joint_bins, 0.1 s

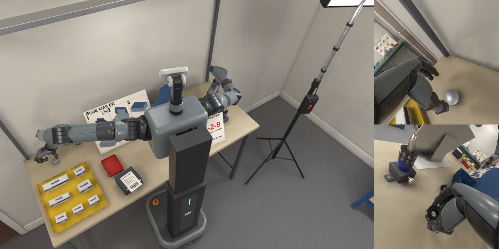R joints 22 60 -18 63 93 -104 -123, 446 -502 920, 1 -1 -100, -45 89 -1, 35, tips 16 17 124, 26 69 125, 6 68 125, -13 40 61. L joints 52 97 -98 76 -114 39 -84, 402 683 923, 0 0 -100, -20 -98 0, 71, tips 17 -3 124, 28 -90 125, 6 -90 125, -13 -40 66. Torso joints 784. Base. Camera -695 363 2290, 56 -32 -76, -44 -89 5

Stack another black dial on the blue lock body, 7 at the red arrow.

103 140 151 152 144 141 161 53 128 128 128 128 128 128 128 128 128 128 128 128 128 127 128 127 128 128 127 188 128 128 128 128 128 128 128 128 128 128 128 128 128 128 128 128
